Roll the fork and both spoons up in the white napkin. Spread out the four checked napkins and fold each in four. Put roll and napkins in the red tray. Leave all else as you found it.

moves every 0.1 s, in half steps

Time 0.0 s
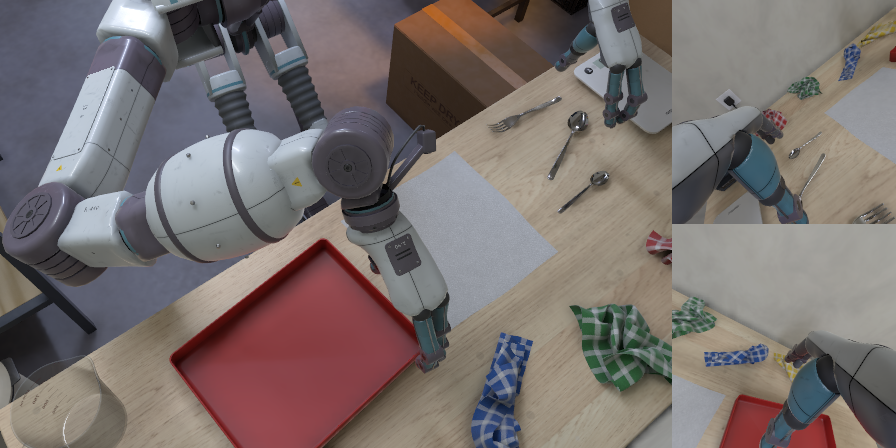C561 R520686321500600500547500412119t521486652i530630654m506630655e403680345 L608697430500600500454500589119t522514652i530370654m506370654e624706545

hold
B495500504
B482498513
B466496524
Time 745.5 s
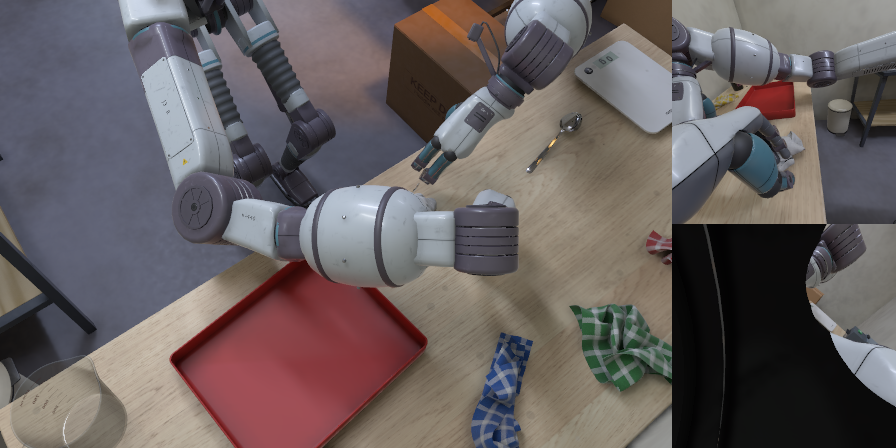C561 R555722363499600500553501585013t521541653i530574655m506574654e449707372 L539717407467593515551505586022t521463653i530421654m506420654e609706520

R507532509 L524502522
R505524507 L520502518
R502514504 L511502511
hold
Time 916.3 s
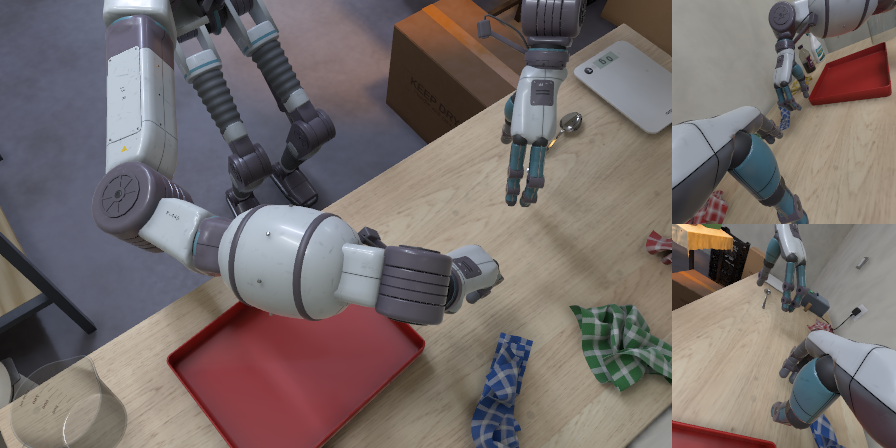C561 R542715337500600500586500551044t521526653i530590654m506590654e425692363 L572705394499599486507514599119t522514652i530370654m506370654e610648537

hold
hold
hold
hold
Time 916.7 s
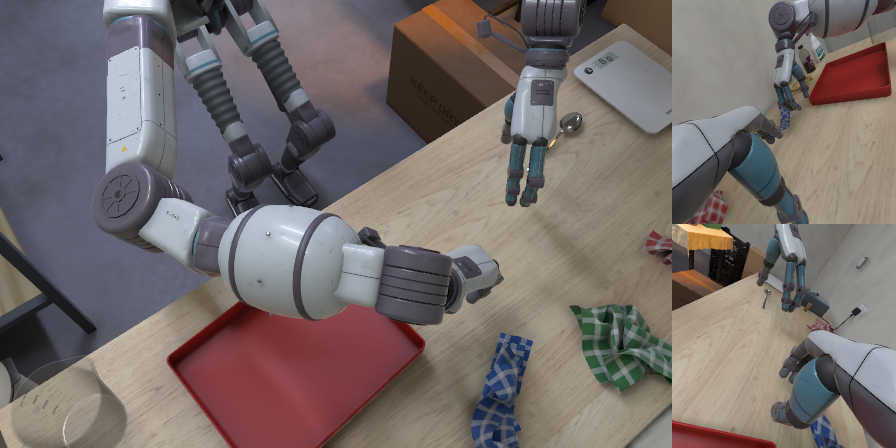C561 R542715337500600500586500551044t521526653i530590654m506590654e425692363 L572705394499599486507514599119t522514652i530370654m506370654e610648537

hold
hold
hold
hold
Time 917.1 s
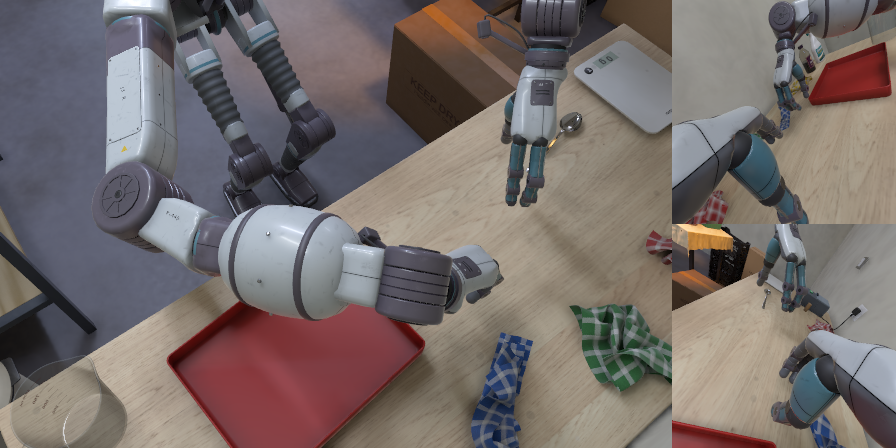C561 R542715337500600500586500551044t521526653i530590654m506590654e425692363 L572705394499599486507514599119t522514652i530370654m506370654e610648537

hold
B498500500
B492501500
B482503500
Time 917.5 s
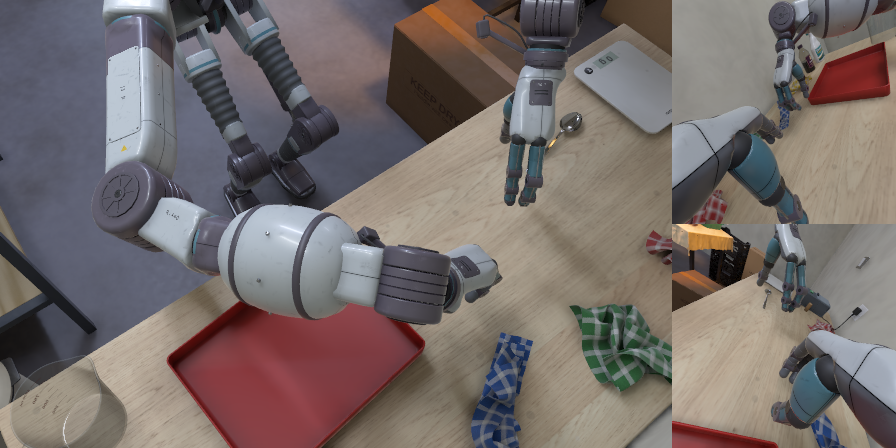C561 R541716338500600500586500551044t521526653i530590654m506590654e424692364 L571706395499599486507514599119t521514652i530370654m506370654e609648538

B470506500
R497492508 B459508500
B450509500
B443510500
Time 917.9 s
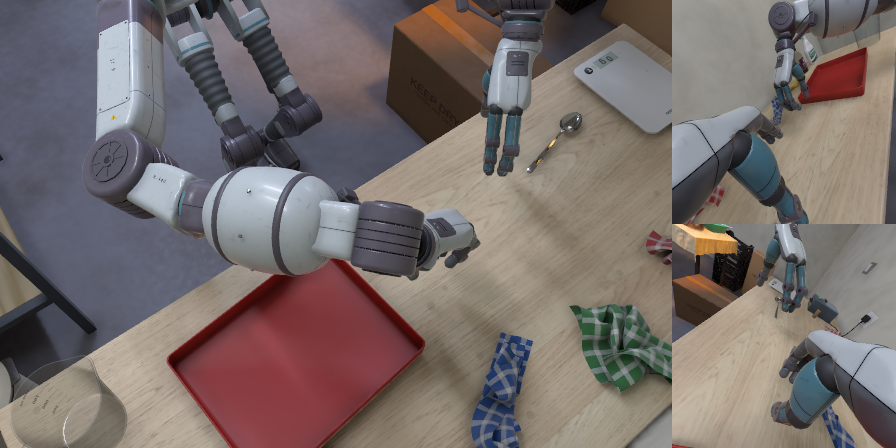C561 R534715355500600500586500551044t521526653i530590654m506590654e417692379 L563705412499599486507514599119t521514652i530370654m506370654e602648552

B438511499
B435512499
B433513500
B433513500
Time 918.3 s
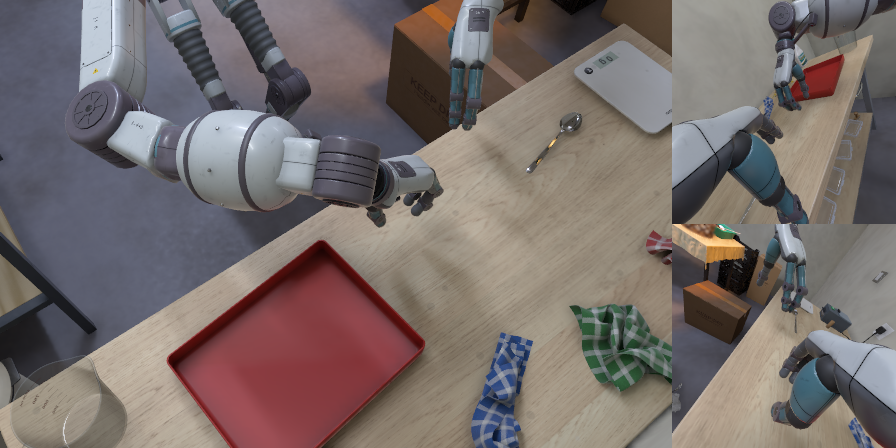C561 R521715380500600500586500551044t521526653i530590654m506590654e405692404 L551705438499599486507514599119t521514652i530370654m506370654e590648577

B435512500
B439511500
B446509500
B454508499
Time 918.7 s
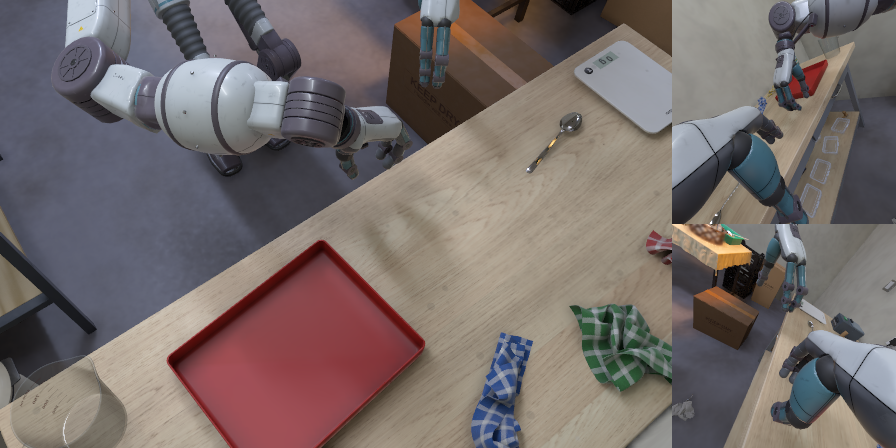C561 R510715404500600500586500551044t521526653i530590654m506590654e394692427 L539705461499599486507514599119t521514652i530370654m506370654e579648601

B463507499
B472505500
B483503500
hold
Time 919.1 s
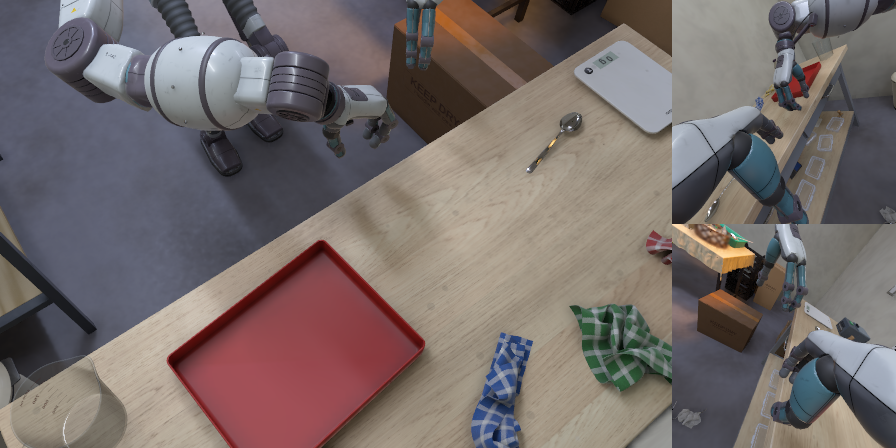C561 R505715413500600500586500551044t521526653i530590654m506590654e388692439 L535705470499599486507514599119t521514652i530370654m506370654e574648612

hold
hold
hold
hold
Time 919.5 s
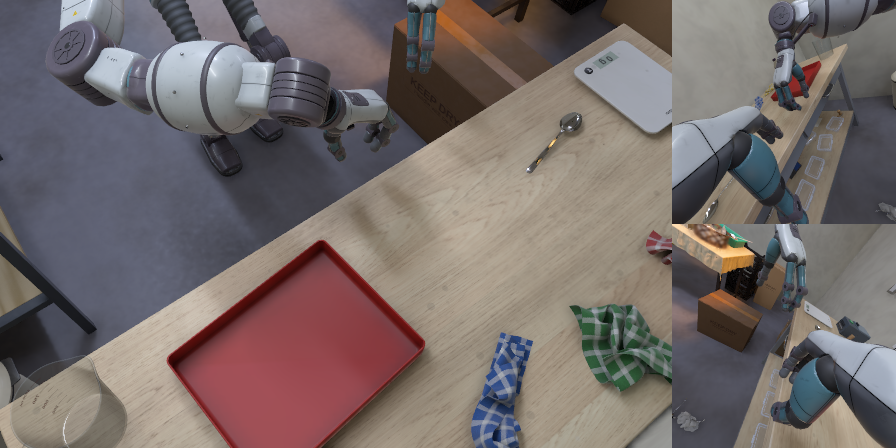C561 R506716412500600500586500551044t521526653i530590654m506590654e388692439 L535706469499599486507514599119t521514652i530370654m506370654e574648612

hold
hold
hold
hold
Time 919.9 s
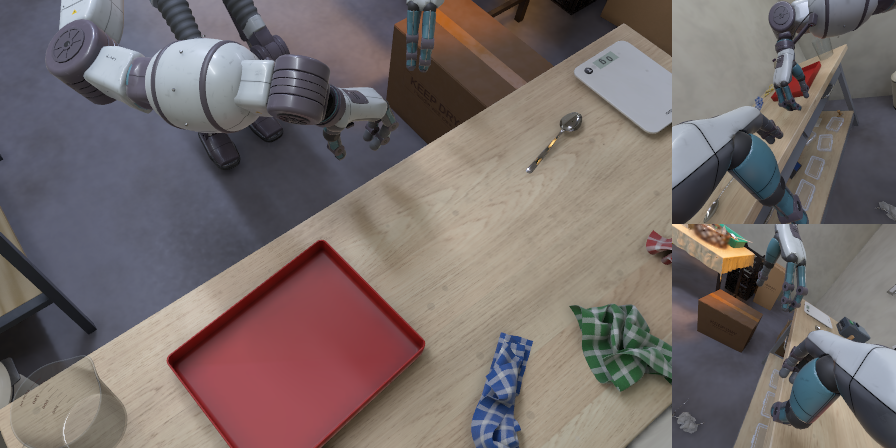C561 R506716412500600500586500551044t521526653i530590654m506590654e388692439 L535705469499599486507514599119t521514652i530370654m506370654e574648612

hold
hold
R489498507500506500500m500501500 L504496516502492500500i500503501m500501500e503510512
R479498514500514500500t500496500i500504500m500504500 L511492531504484500500t500496501i500507501m500505500e506520525
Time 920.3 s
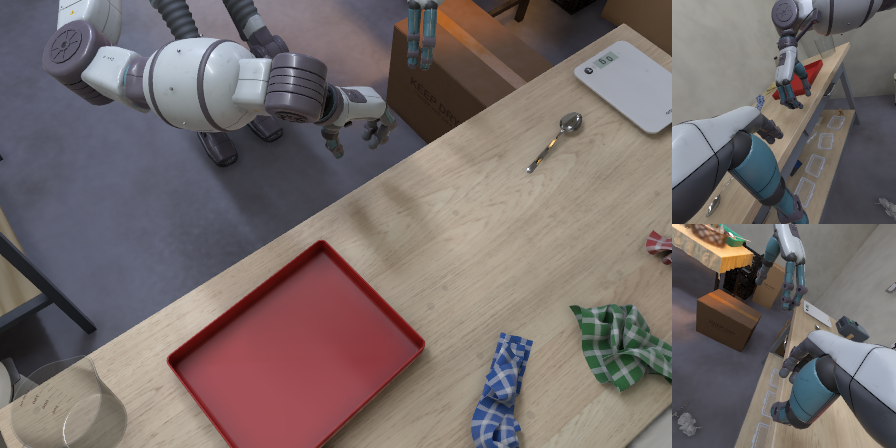C561 R505715413500600500587500550044t521526653i530590654m506590654e387692439 L535705470499599487505513599119t521514652i530371654m506370654e574648613

R468496521500522500500t500493500i500508500m500508500 L516488546506478501500t500493501i500510501m500508500
R461494526500526500500t500490500i500510500m500510500 L517484554508476501500t500490501i500510500m500510500e502508538
R457496530500530500500t501490500i500509500m500509500 L516484560510472501500t500490500i500509499m500510500e504516541
R455498532500532498500 L518486560510472501500t500490500i500510500m500511500e502512540
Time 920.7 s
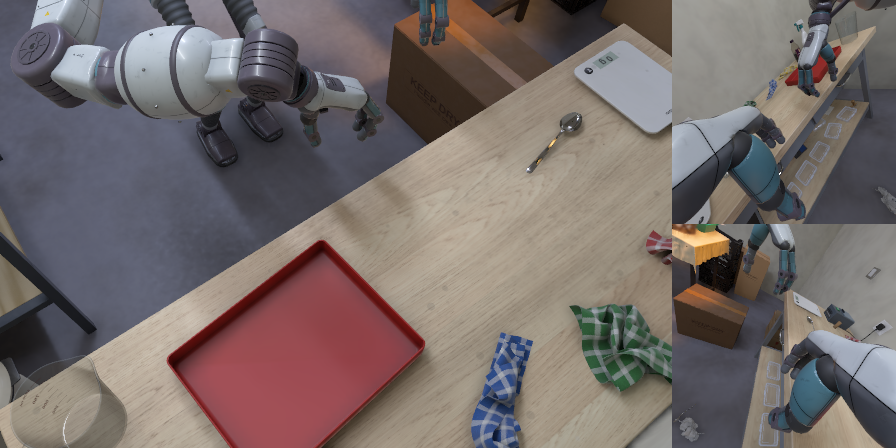C561 R496714419499600499596501530067t521515653i530601655m506602654e373693438 L539702483500600492485508599096t522501653i529386654m506383654e575652621

R454500536502534498500 L521486558510472501500t500490500i500510500m500511500e501508536
R454498538502536500500t500499500 L519486554510474501500t500490500i500510500m500511500e501512530
R456496540502536500500 L516488546510478501500t500489500i500510500m500510500e500508520
R460498540500534500500 L513492535508482501500t500489500i500510500m500511500
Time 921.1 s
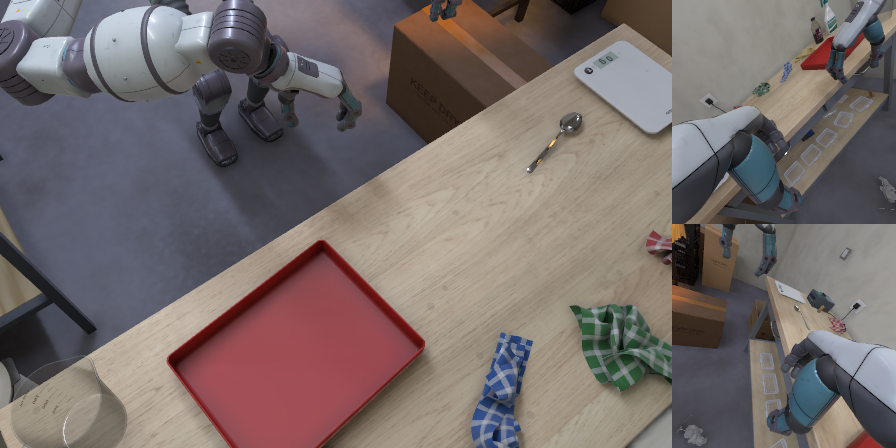C561 R487714427500600500600500504070t522513653i530603655m506603654e356693439 L543699494500600498468502595070t522488653i529399655m506397654e575654628

R464500537500532498500 L508494521506490501500t500489500i500505500m500511500
R468504537502532500500 L503498508504496500500t500491500i500505500m500505500
R472510540502532500500 Lt500498500i500504500m500504500
R476514544500534500500 L500500500t500498500
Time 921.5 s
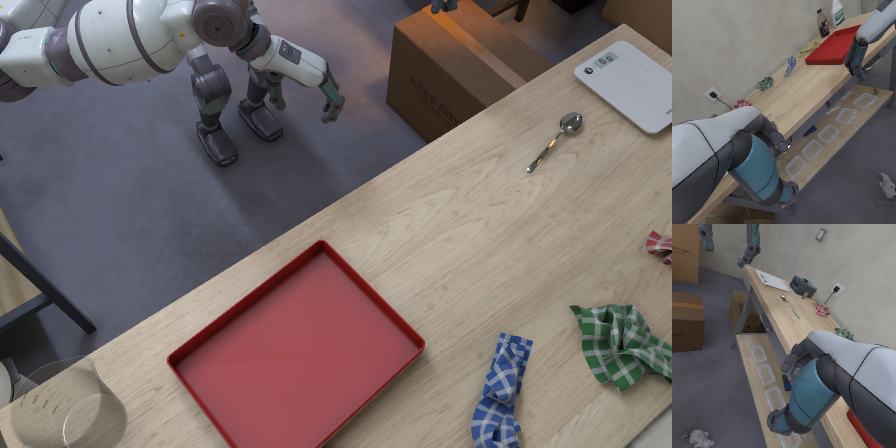C561 R480715435500600500598500480070t522513653i530603655m506603654e346692441 L544699496500600500464500593054t522480653i529406655m506405654e575654630

R475520548500536500500e467496507
R477524550500536500500 Lt500491499i500506499m500503499
R477528548500536500500 Lt500498500i501500500m500501500
R482530546502534502500 Lt500496500i500502500m500502500
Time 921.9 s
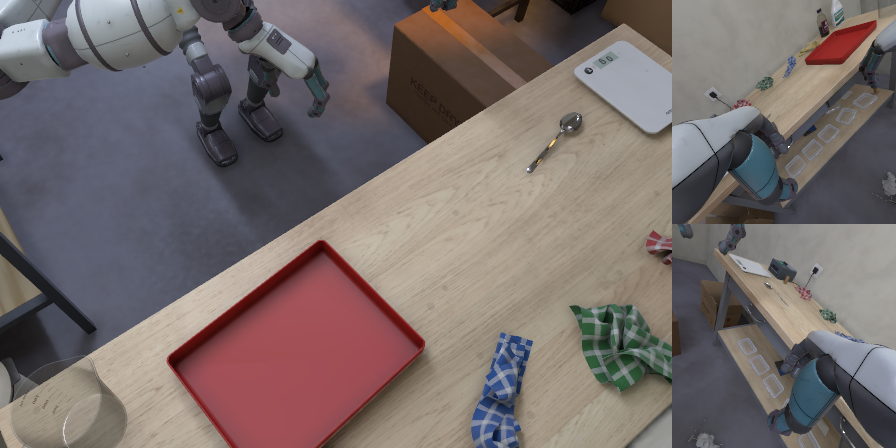C561 R476720444501600500590499457070t522513653i530603655m506603654e341692442 L544699496500600500465500594045t522474653i530410654m506408654e575654630

R484530541502530502500 Lt500503501i500497501m500499501
R486526537500528500500 Lt500502500i500498500
R489522529500522500500
R492516523500516502500
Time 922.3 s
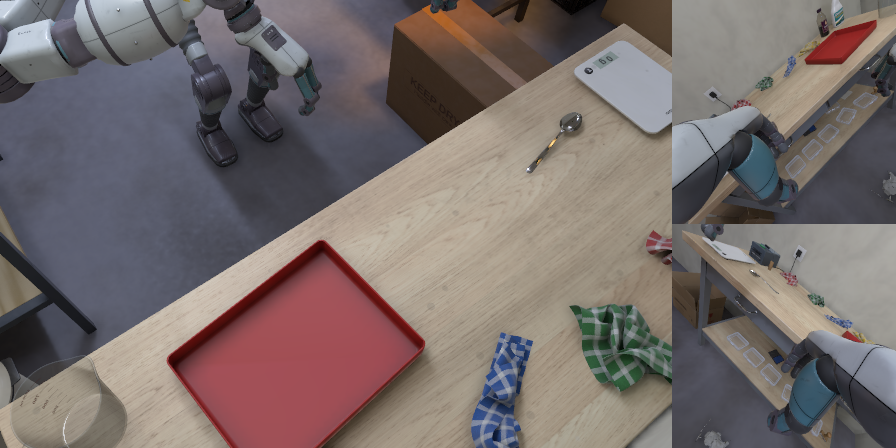C561 R473726453501600500579499439070t522513653i530603655m506603654e341695442 L544699496500600500465500594049t522477653i530407654m506407655e575654629

R497510512500508502500
hold
hold
hold
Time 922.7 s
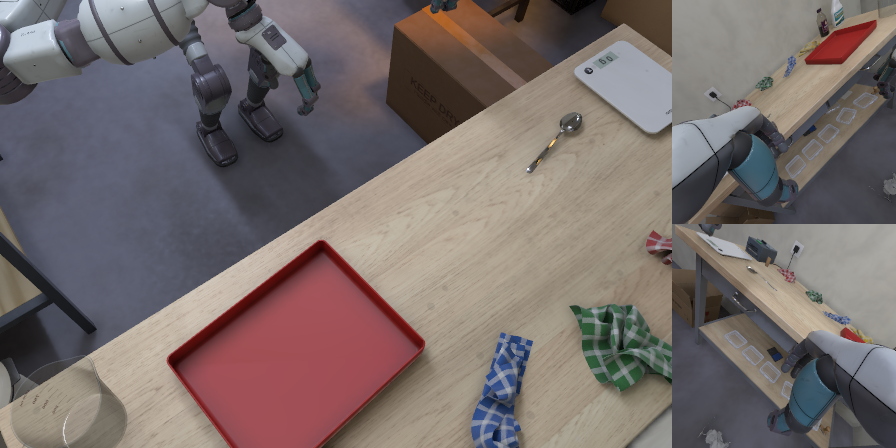C561 R473726454500600500578500437070t522513653i530603655m506603654e342695442 L544699496500600500465500594050t522477653i530407654m506407655e575654629

hold
hold
hold
hold
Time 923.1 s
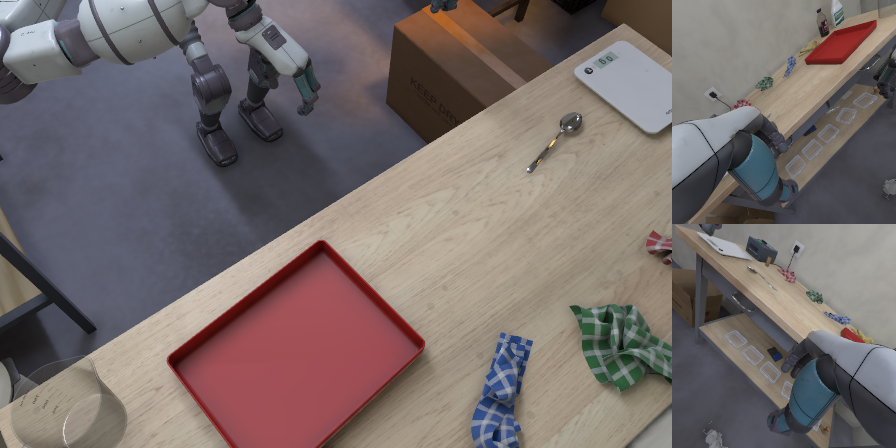C561 R473726454500600500578500437070t522513653i530603655m506603654e342695442 L544699496500600500465500594050t522477653i530407654m506407655e575654629

hold
hold
R500500502
hold
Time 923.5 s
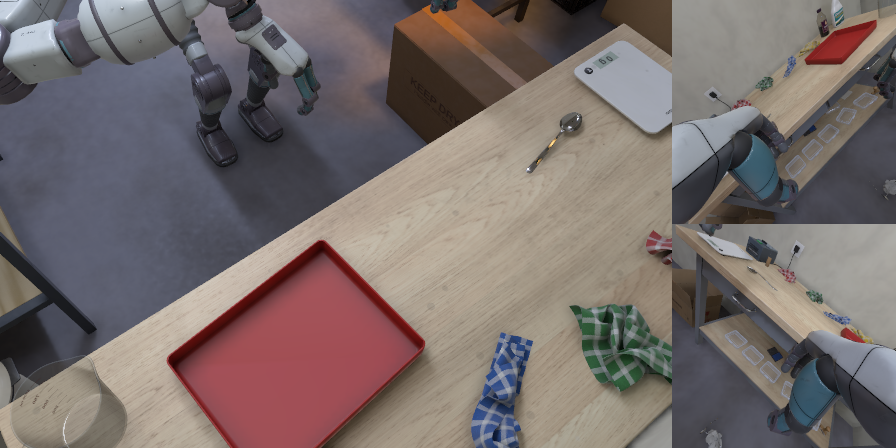C561 R473726454500600500578500437070t522513653i530603655m506603654e342695442 L544699496500600500465500594050t522477653i530407654m506407655e575654629

R500500500
hold
hold
hold
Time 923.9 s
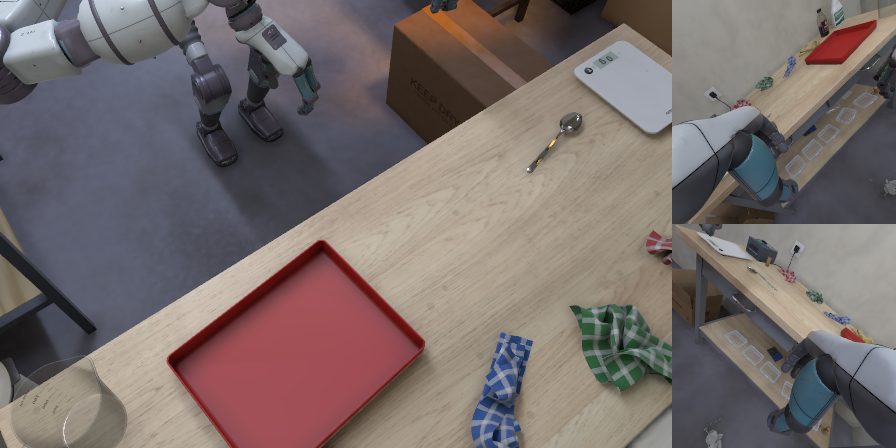C561 R473726454500600500578500437070t522513653i530603655m506603654e342695442 L544699496500600500465500594050t522477653i530407654m506407655e575654630

hold
hold
hold
hold
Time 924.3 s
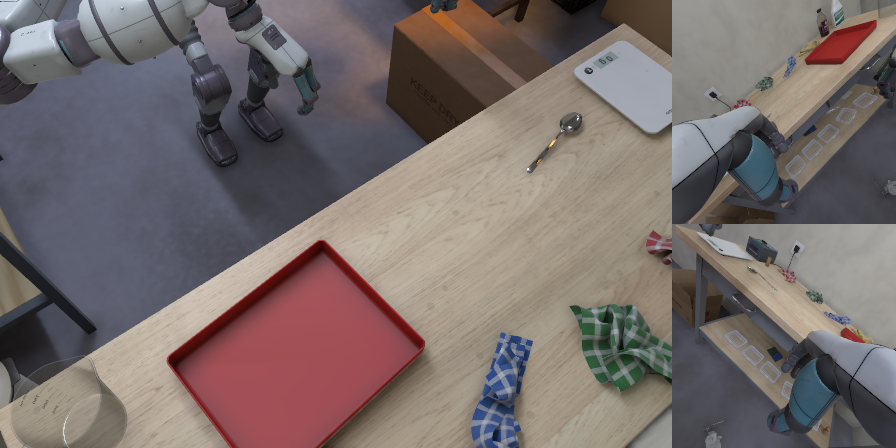C561 R473726454500600500578500437070t522513653i530603655m506603654e342695442 L544699496500600500465500594050t522477653i530407654m506407655e575654630

hold
hold
hold
hold
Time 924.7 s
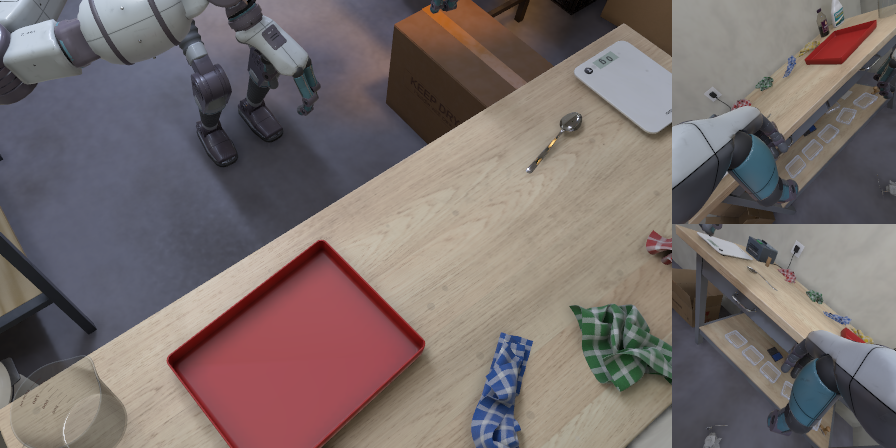C561 R473726454500600500578500437070t522513653i530603655m506603654e342695442 L544699496500600500465500594050t522477653i530407654m506407655e575654629

hold
hold
hold
hold
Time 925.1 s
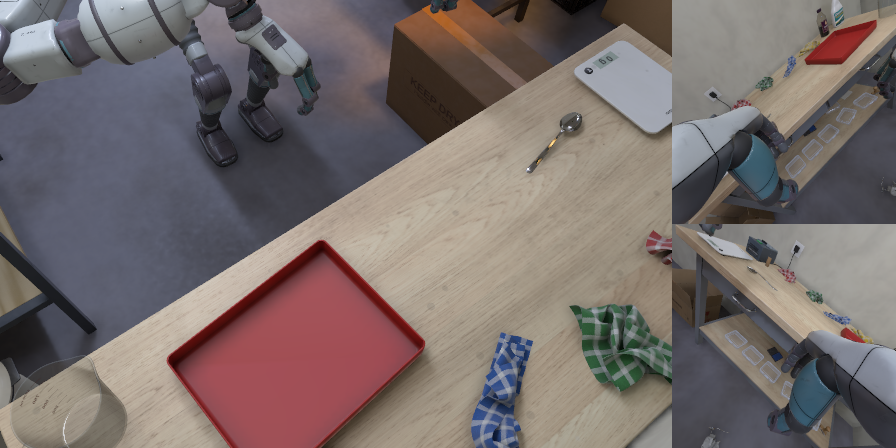C561 R473726454500600500578500437070t522513653i530603655m506603654e342695442 L544699496500600500465500594050t522477653i530407654m506407655e575654629

hold
hold
hold
hold
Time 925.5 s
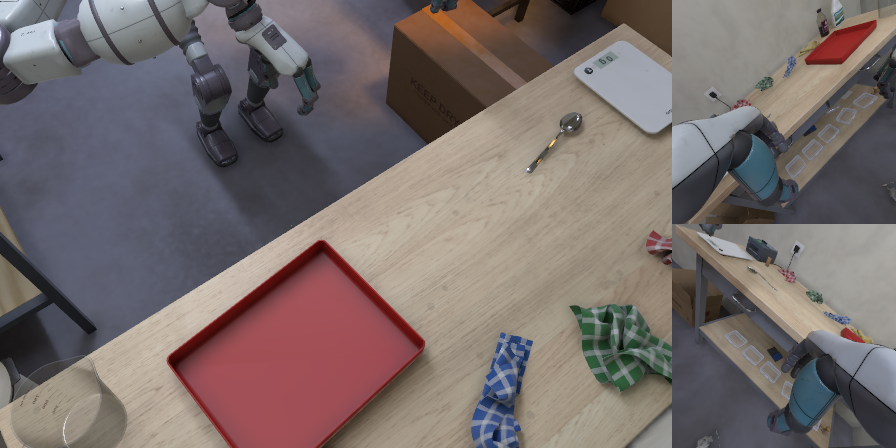C561 R473726454500600500578500437070t522513653i530603655m506603654e342695442 L544699496500600500465500594050t522477653i530407654m506407655e575654629

hold
hold
hold
hold
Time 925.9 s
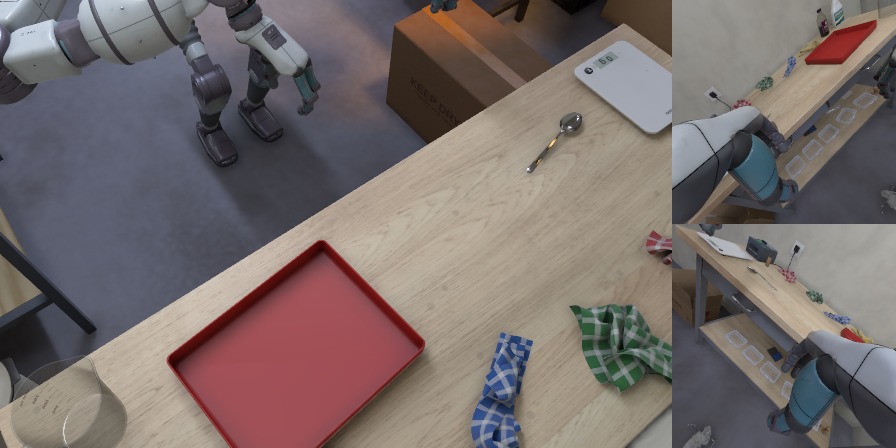C561 R473726454500600500578500437070t522513653i530603655m506603654e342695442 L544699496500600500465500594050t522477653i530407654m506407655e575654629

hold
hold
hold
hold
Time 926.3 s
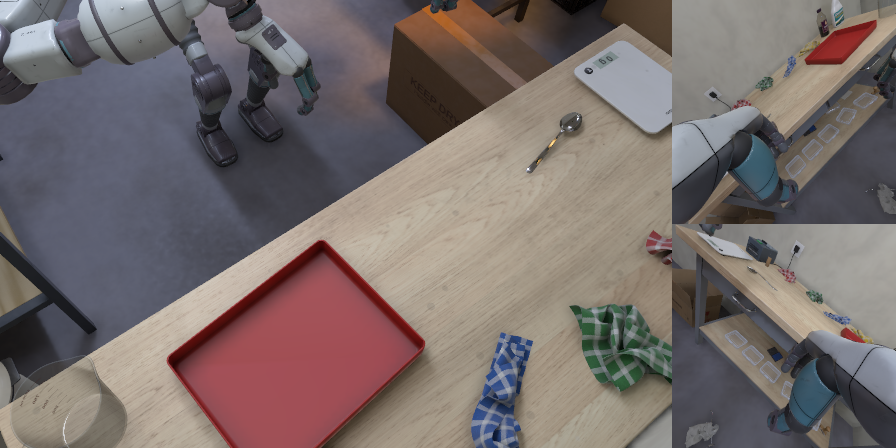C561 R473726454500600500578500437070t522513653i530603655m506603654e342695442 L544699496500600500465500594050t522477653i530407654m506407655e575654629

hold
hold
R500502500 L500502500
R500510500e502518500 L500510500e506530497
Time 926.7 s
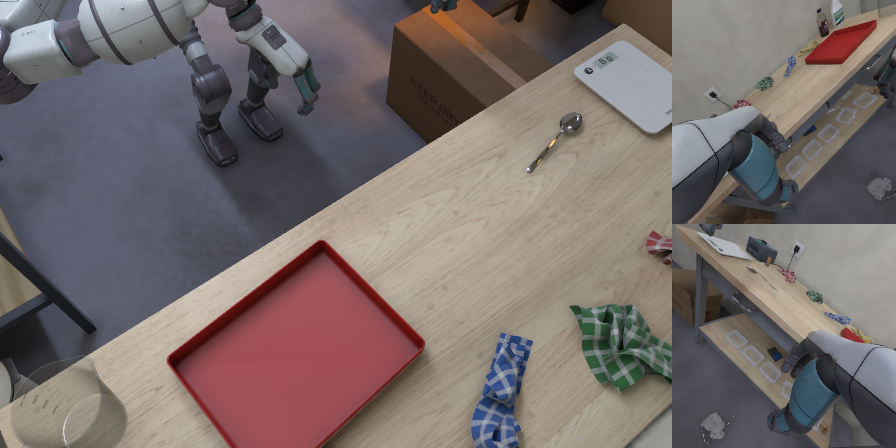C561 R473727454500600500578500437070t522513653i530603655m506603654e342696442 L544699496500600500465500594050t522477653i530407654m506407655e575654629

R500520500e506544499 L500520500e511558491
R500530500e510562499 L502532498e511574489
R502538498e512572499 L502538498e511578489
R500544498e512576499 L502546500e511582489
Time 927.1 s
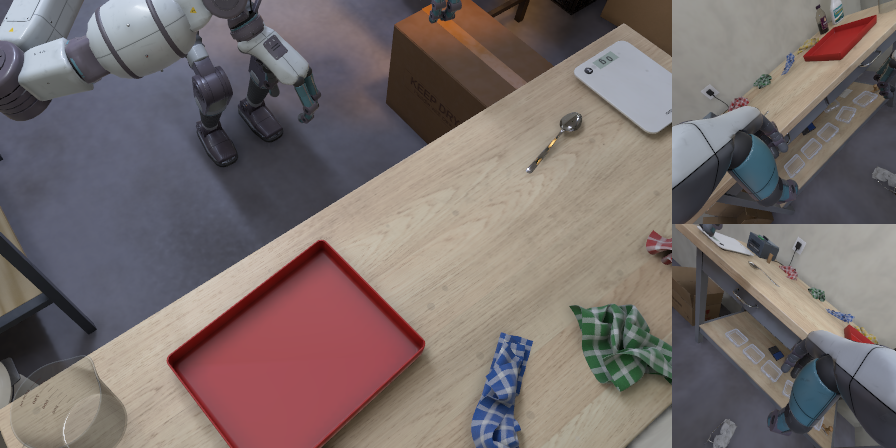C561 R473734454500600500578500437070t522513653i530603655m506603654e344707442 L544706496500600500465500594050t522477653i530407654m506407655e577668627

R500554500e512582499 L502554500e511586487
R500558500e510582499 L502558498e511588487
R502552500e512574497 L500552498e509578487
R500548500502500502500e513570495 L500548500e509572489
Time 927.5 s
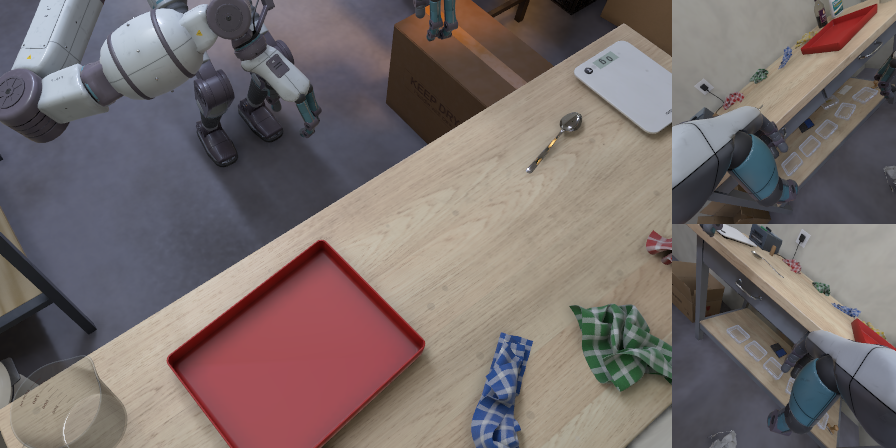C561 R473745454500600500578500437070t522513653i530603655m506603654e345724442 L544718496500600500465500594050t522477653i530407654m506407655e579686625

R500544500e513566495 L498544500e509568489
R500542498e509562495 L500544500e509564487
R500540498e509558493 L500540498e507560487
R500542500e511562493 L500542500502500500500e509564487
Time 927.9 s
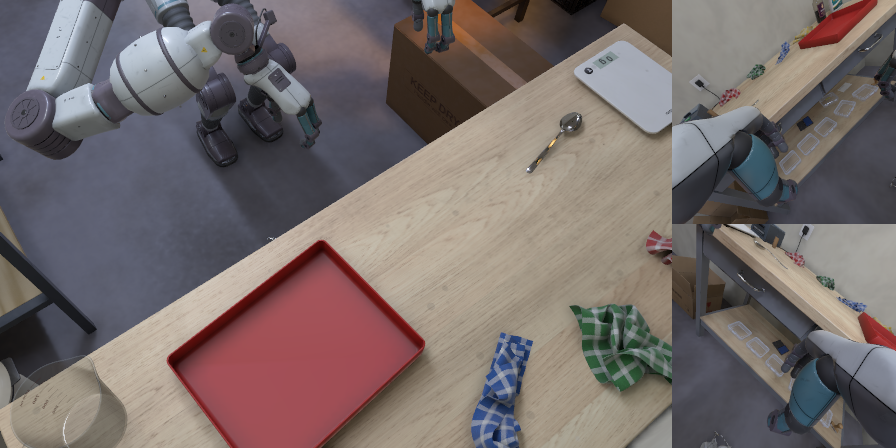C561 R473754453499600501578501437070t522513653i530603655m506603654e347737441 L544727496500600500465500594050t522477653i530407654m506407655e581699623

R500542500e511562493 L500542500e509564487
R500540500e511560493 L500540500e509562487
R500538500e511558491 L500538500e507560489
R502542500e513560493 L500542500e509562489
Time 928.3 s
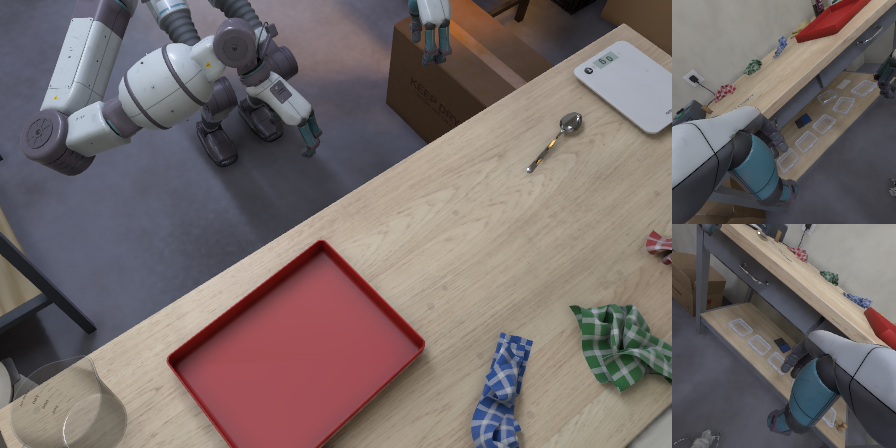C561 R473763453499600501578501437070t522513653i530603655m506603654e350750439 L544735496500600501465499594050t522477653i530407654m506407655e583713621

R500542500e511560493 L500542500e507562489
R500540500e511558493 L500540498e507560487
R500536500e511554491 L500536500e507556487
R500538500e513556491 L500538500e507558489
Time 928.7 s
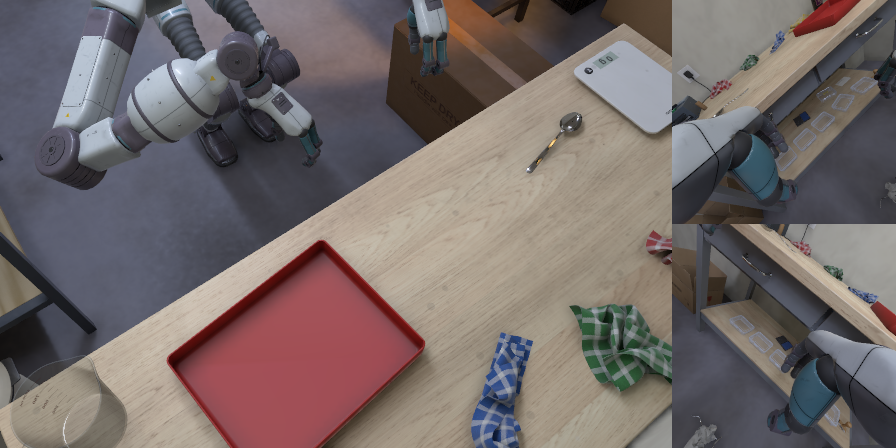C561 R473771453499600501578501437070t522513653i530603655m506603654e352762438 L544744496500600501465499594050t522477653i530407654m506407655e584725618

R500538500e513558493 L500540500e507560489
R500538500500500500500e511556493 L500538500e507558489
R500538500e511556493 L500538500e507558489
R500538500498500500500e513556493 L498538500e507560487
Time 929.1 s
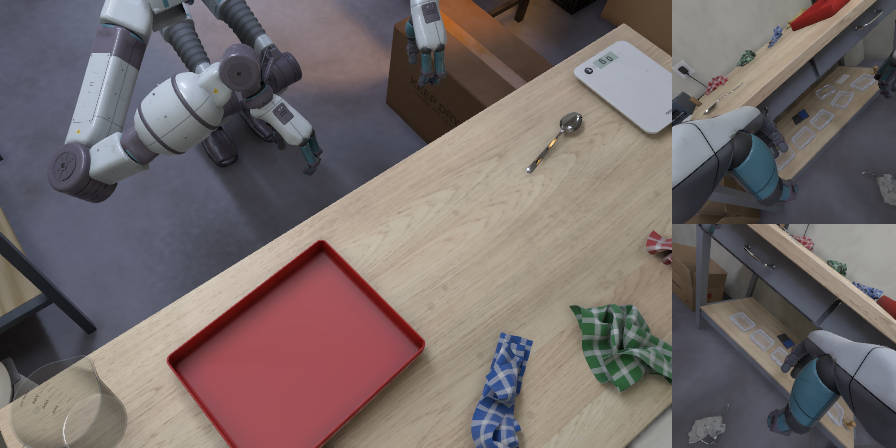C561 R473779454500600501578501437070t522513653i530603655m506603654e354774436 L544752496500600501465499594050t522477653i530407654m506407655e586737616

R500540500e513558495 L500540500500498500500e505562486
R500538500e510556497 L500538500e505560488
R500536502e510552499 L500534502500500500500e505554488
R500534502e510550499 L498534502e503554488
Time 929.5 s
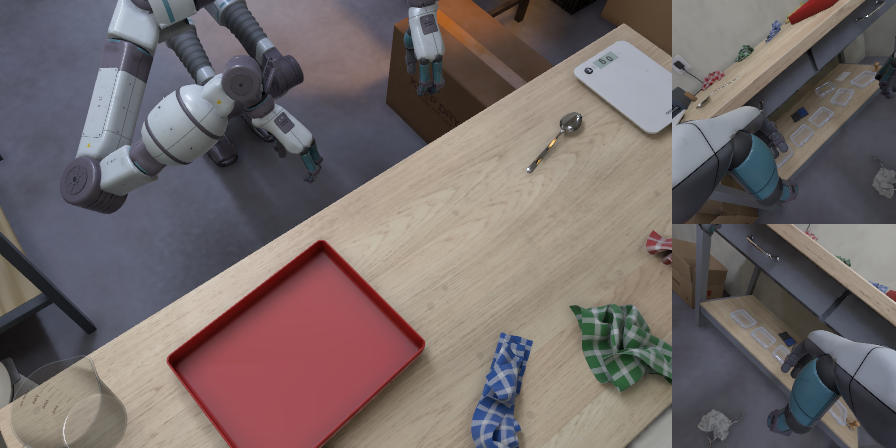C561 R473787454500600500578500437070t522513653i530603655m506603654e356786436 L544759496500600500464500593050t522477653i530407654m506407655e587750614

R500532502e510548499 L498532500e503552486
R500526500e512542501 L498526500e502548484
R500514500e510532503 L500514502e499538486
R500506500e506520505 L500506502e501526488
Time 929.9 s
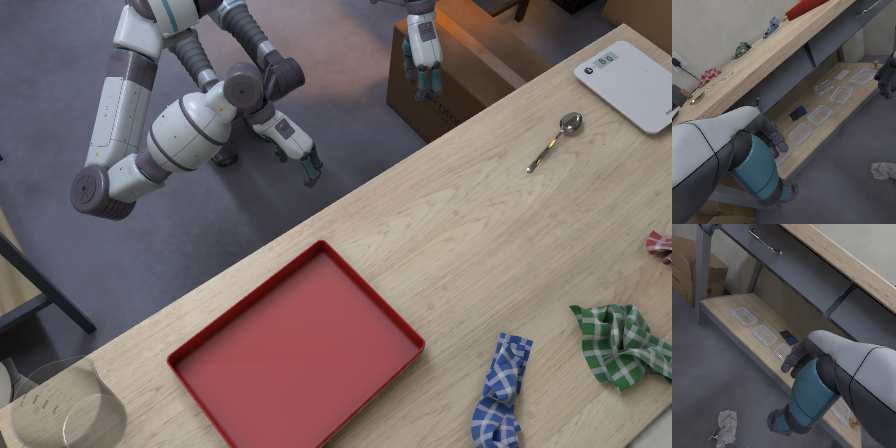C561 R473791454500600500578500437070t522513653i530603655m506603654e359794436 L544764496500600500464500593050t522477653i530407654m506407655e587760611

hold
hold
hold
hold
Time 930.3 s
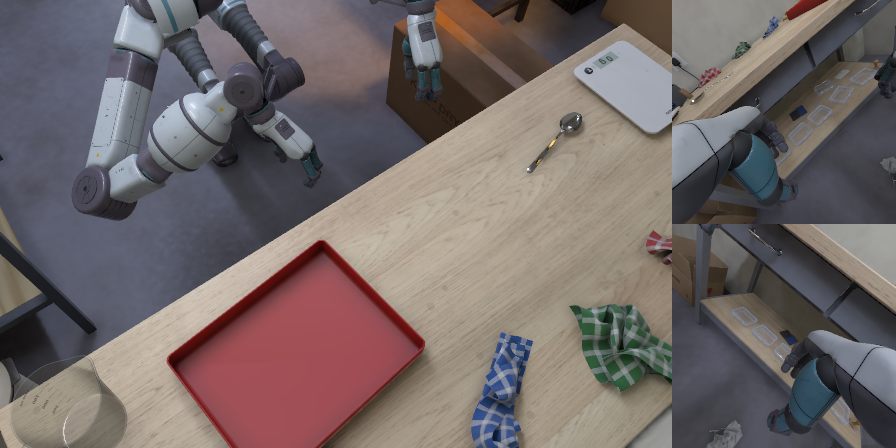C561 R473792454500600500578500437070t522513653i530603655m506603654e359795437 L544764496500600500464500593050t522477653i530407654m506407655e587761610

hold
hold
hold
hold
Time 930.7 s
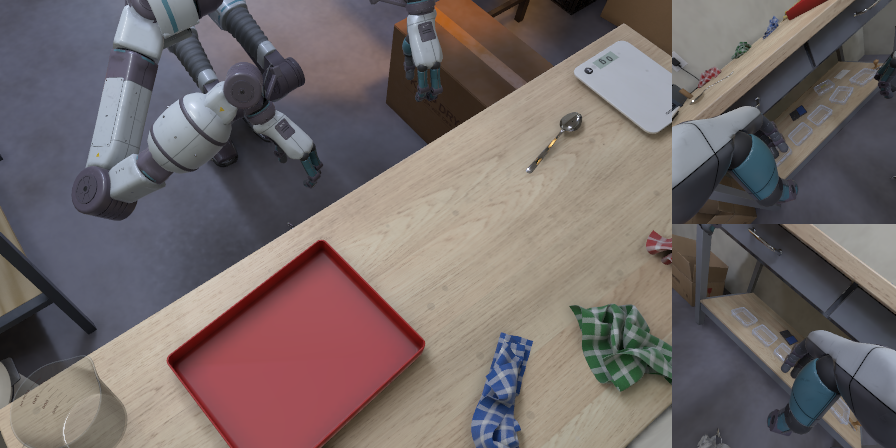C561 R473792454500600500578500437070t522513653i530603655m506603654e359795437 L544764496500600500464500593050t522477653i530407654m506407655e587761610

hold
hold
R495518506500502500500t500499500i500502500m500502500
R493536509t500497500i500503500m500503500
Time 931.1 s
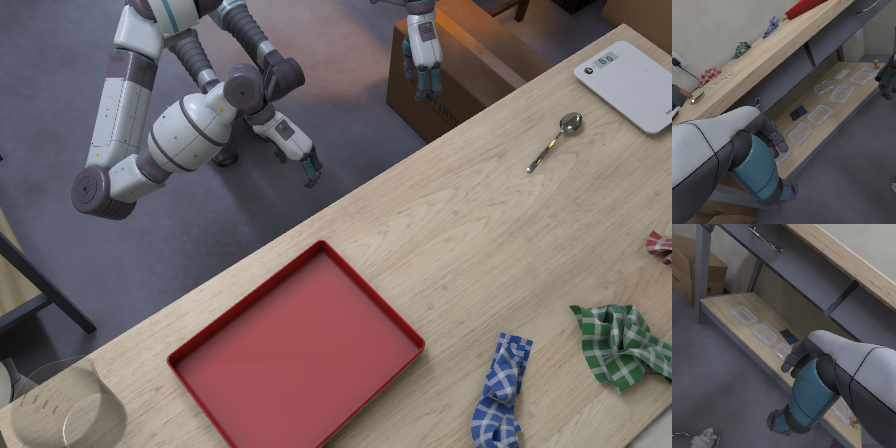C561 R473793454500600500577500437070t522513653i530603655m506603654e358796437 L544764496500600500464500593050t522477653i530407654m506407655e587761610

R491554513500502500500i500503500m500503500
R489564515500504500500
R488574517500504498500
R486580519500504498500
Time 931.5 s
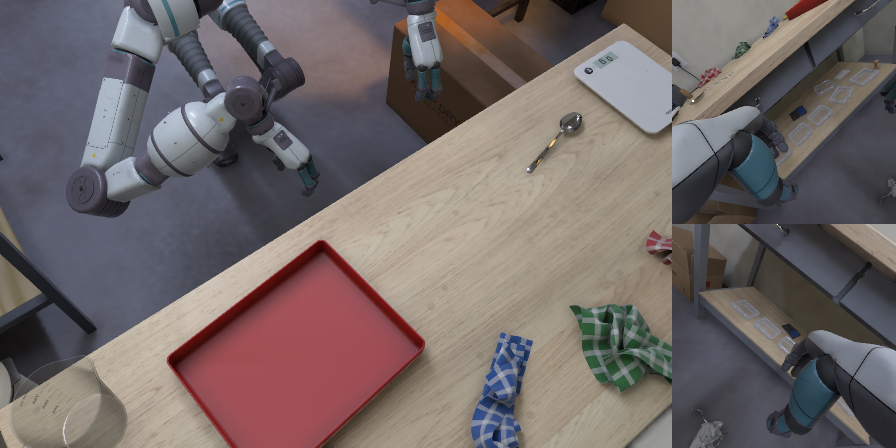C561 R470808458500600500576500435076t521510653i530606655m506606654e352802442 L544764496500600500464500593050t522477653i530407654m506407655e587761610

R484588521500504500500
R484594521500504500500e456530536
R484598523500504500500e452528536
R484600525500504500500e454530540
